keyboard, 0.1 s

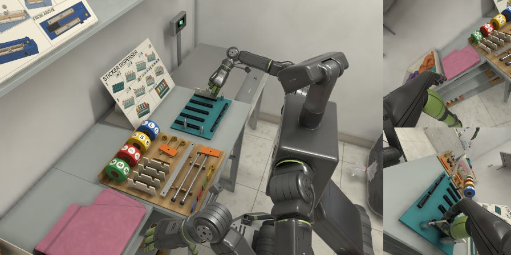R 121 955 1293, -33 94 8, -40 -6 -91, 1, tips 15 39 125, 23 55 126, 6 55 125, -10 42 57, -22 41 52. L -47 772 379, 1 100 0, 95 -1 -31, 96, tips 15 12 123, 21 -106 124, 4 -106 125, -13 -107 122, -28 -104 102. Base. Camera 1792, 0 68 73, 100 0 0

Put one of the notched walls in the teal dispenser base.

R> x1
